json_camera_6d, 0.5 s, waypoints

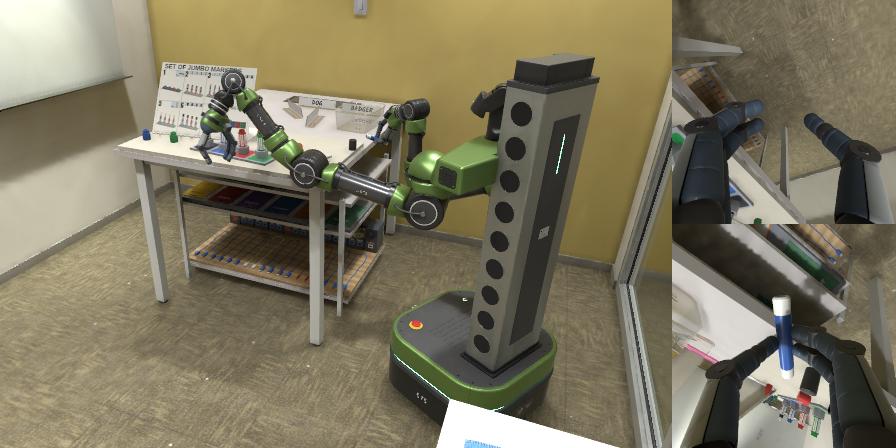R 169 -341 2114, -50 58 64, 15 78 -60, 12, tips 0 -14 145, 12 16 146, -12 15 146. L -371 -208 1670, -2 89 45, -80 26 -54, 44, tips 0 31 145, 12 -30 146, -12 -30 146. Base. Camera 1437, 2 -89 -45
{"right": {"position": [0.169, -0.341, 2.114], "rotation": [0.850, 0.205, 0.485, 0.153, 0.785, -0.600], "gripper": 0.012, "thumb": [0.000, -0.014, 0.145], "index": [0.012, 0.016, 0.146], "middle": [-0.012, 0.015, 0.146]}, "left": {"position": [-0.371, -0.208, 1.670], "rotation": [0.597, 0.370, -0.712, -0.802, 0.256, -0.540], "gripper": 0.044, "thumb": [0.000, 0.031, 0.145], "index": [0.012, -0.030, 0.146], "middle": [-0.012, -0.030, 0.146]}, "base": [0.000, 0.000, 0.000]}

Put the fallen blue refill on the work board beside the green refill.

{"right": {"position": [0.048, -0.381, 1.938], "rotation": [0.740, 0.093, 0.667, 0.416, 0.716, -0.561], "gripper": 0.000, "thumb": [0.000, -0.007, 0.143], "index": [0.012, 0.010, 0.144], "middle": [-0.012, 0.008, 0.144]}, "left": {"position": [-0.370, -0.208, 1.670], "rotation": [0.597, 0.370, -0.711, -0.802, 0.257, -0.540], "gripper": 0.043, "thumb": [0.000, 0.031, 0.145], "index": [0.012, -0.029, 0.146], "middle": [-0.012, -0.030, 0.146]}, "base": [0.000, 0.000, 0.000]}
